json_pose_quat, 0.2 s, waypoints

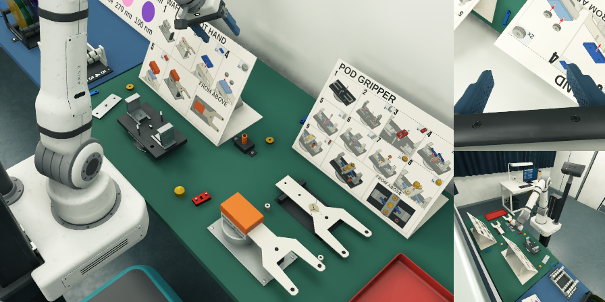R 581 113 330, 46 -24 -86, -45 77 -45, 87. Base. Camera -131 -737 1142, 42 49 -76, 75 -66 0
{"arm": {"position": [0.581, 0.113, 0.330], "rotation": [0.190, -0.286, 0.920, -0.188], "gripper": 0.087}, "base": [0.000, 0.000, 0.000]}

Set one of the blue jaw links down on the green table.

{"arm": {"position": [0.608, 0.089, 0.326], "rotation": [0.190, -0.165, 0.952, -0.175]}}
